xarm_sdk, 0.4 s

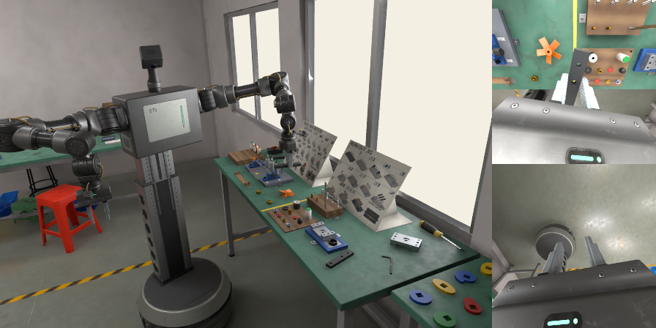R 365 -432 217, 0 0 -100, -17 -98 0, 41. L 502 411 213, 0 0 -100, 85 -53 1, 23. Base. Camera 1562 -674 810, -74 57 -36, 63 77 -7
right.set_servo_cartesian([365.2, -432.4, 217.0, -179.9, 0.1, -10.1])
right.set_gripper_position(316)
left.set_servo_cartesian([502.0, 410.9, 213.4, 179.7, 0.0, 58.1])
left.set_gripper_position(180)
base.move(0.0, 0.0, 0.0)

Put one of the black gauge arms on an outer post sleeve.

right.set_servo_cartesian([365.8, -431.8, 217.1, -180.0, 0.1, -10.0])
left.set_servo_cartesian([501.4, 411.5, 214.2, 179.7, 0.0, 58.0])
left.set_gripper_position(0)
base.move(-0.1, 0.0, 12.9)
